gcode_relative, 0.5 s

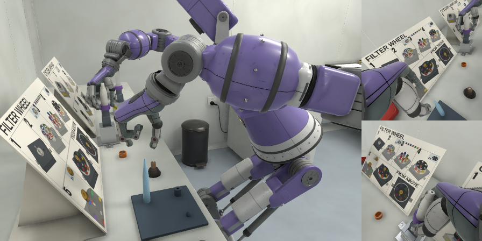R 527 -40 144, -18 26 -95, 84 55 0, 37, tips 15 21 125, 23 73 126, 6 73 125, -10 40 66. L 376 355 178, -5 -19 -98, -97 26 0, 23, tips 15 -21 124, 15 -73 125, 6 -43 74, -10 -40 66. Base. Camera 335 871 423, -8 -93 -36, -100 9 0

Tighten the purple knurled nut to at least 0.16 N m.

T1 G91 G1 X-0.2 Y0.9 Z0.6 A0.2 B-0.3 C5.8 S37.1
